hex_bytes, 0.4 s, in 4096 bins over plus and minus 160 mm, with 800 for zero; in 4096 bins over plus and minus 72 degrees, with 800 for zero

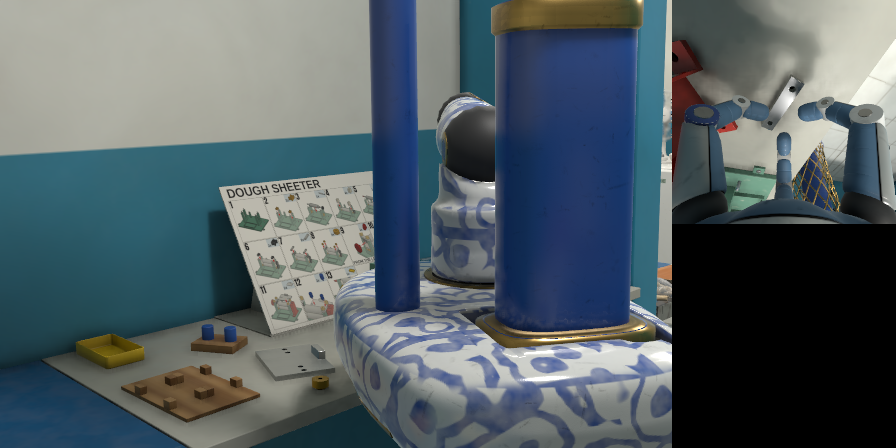R 447 378 1548, 0 100 0, 50 0 -87, 36, tips 0 -27 133, 22 13 133, -22 13 133. Base. Camera 407, 0 15 99, 100 3 0

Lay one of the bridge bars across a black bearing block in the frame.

7F77FD92980E7FC800BF4800800800800800800800800800800800800
